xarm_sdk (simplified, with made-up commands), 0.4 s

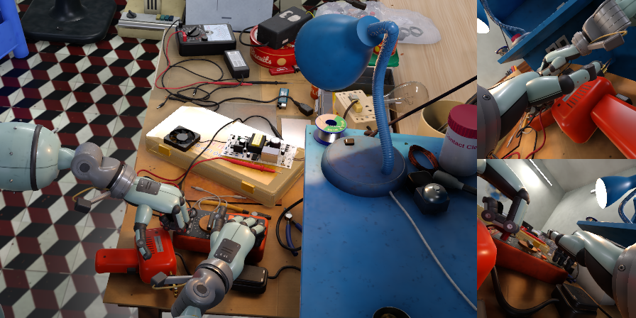R 659 40 35, 67 27 -69, 66 22 72, 0, tips 64 91 85, 23 60 117, 5 63 124, -12 58 117. L 581 133 25, 23 -29 -93, -58 72 -37, 0, tips 113 -35 63, 21 -42 63, 3 -46 63, -10 -38 59. Camera -59 -654 1029, 55 55 -62, 74 -67 6
right.set_servo_cartesian([658.6, 39.7, 35.5, 134.0, -1.7, 110.3])
right.set_gripper_position(0)
right.move_thumb(64.2, 91.0, 85.1)
right.move_index(22.6, 60.4, 117.1)
right.move_middle(4.9, 63.1, 123.7)
right.move_ring(-12.1, 57.9, 117.3)
left.set_servo_cartesian([580.9, 132.6, 25.1, -158.3, 0.2, -141.2])
left.set_gripper_position(0)
left.move_thumb(112.9, -35.2, 62.8)
left.move_index(21.1, -42.4, 63.2)
left.move_middle(3.1, -46.1, 62.8)
left.move_ring(-9.9, -37.8, 58.9)

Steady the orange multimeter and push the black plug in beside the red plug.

right.set_servo_cartesian([659.8, 39.2, 30.2, 134.5, -2.0, 110.2])
right.set_gripper_position(1)
right.move_thumb(63.9, 91.3, 84.7)
right.move_index(22.3, 61.0, 117.1)
right.move_middle(5.0, 60.8, 122.9)
right.move_ring(-12.5, 56.3, 117.2)
left.set_servo_cartesian([578.4, 130.4, 7.9, -159.8, -0.7, -141.6])
left.move_thumb(112.9, -35.2, 62.7)
left.move_index(21.0, -42.4, 63.2)
left.move_middle(6.8, -38.0, 62.4)
left.move_ring(-9.9, -38.1, 59.5)
